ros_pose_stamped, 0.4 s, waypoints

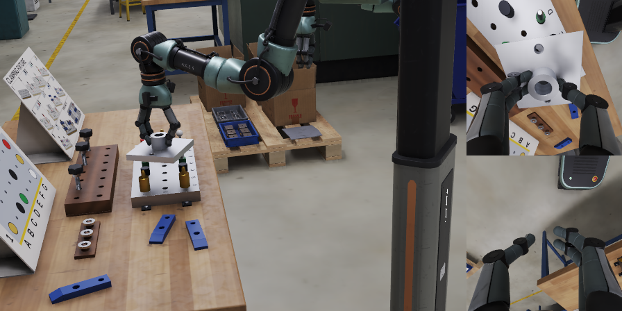R 371 -371 163, 0 1 -100, -8 100 1, 28, tips 0 -23 145, 12 22 146, -12 22 146. L 485 271 112, 0 0 -100, -100 0 0, 34, tips 0 26 145, 12 -26 147, -12 -25 146. Base. Camera -522 1537 692, 49 -79 -37, -86 -51 -6
right_pose: {position: {x: 0.3705, y: -0.3712, z: 0.1627}, orientation: {x: 0.038, y: -0.999, z: -0.003, w: 0.001}}
right_gripper: {position: 0.0284}
right_thumb: {thumb_x: 0.0000, thumb_y: -0.0231, thumb_z: 0.1451}
right_index: {index_x: 0.0115, index_y: 0.0223, index_z: 0.1465}
right_middle: {middle_x: -0.0115, middle_y: 0.0225, middle_z: 0.1464}
left_pose: {position: {x: 0.4849, y: 0.2706, z: 0.1117}, orientation: {x: -0.708, y: 0.706, z: -0.001, w: 0.002}}
left_gripper: {position: 0.0340}
left_thumb: {thumb_x: 0.0000, thumb_y: 0.0259, thumb_z: 0.1449}
left_index: {index_x: 0.0115, index_y: -0.0256, index_z: 0.1465}
left_middle: {middle_x: -0.0115, middle_y: -0.0249, middle_z: 0.1462}
base: {forward: 0.0000, left: 0.0000, turn_left: 0.000}

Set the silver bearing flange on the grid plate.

right_pose: {position: {x: 0.3706, y: -0.3705, z: 0.1630}, orientation: {x: 0.038, y: -0.999, z: -0.001, w: 0.002}}
right_thumb: {thumb_x: 0.0000, thumb_y: -0.0232, thumb_z: 0.1451}
right_index: {index_x: 0.0115, index_y: 0.0224, index_z: 0.1464}
right_middle: {middle_x: -0.0115, middle_y: 0.0226, middle_z: 0.1463}
left_pose: {position: {x: 0.4851, y: 0.2714, z: 0.1140}, orientation: {x: -0.708, y: 0.706, z: -0.002, w: 0.002}}
left_gripper: {position: 0.0194}
left_thumb: {thumb_x: 0.0000, thumb_y: 0.0023, thumb_z: 0.1360}
left_index: {index_x: 0.0115, index_y: -0.0061, index_z: 0.1404}
left_middle: {middle_x: -0.0115, middle_y: -0.0061, middle_z: 0.1400}
base: {forward: -0.0195, left: -0.0036, turn_left: -0.110}
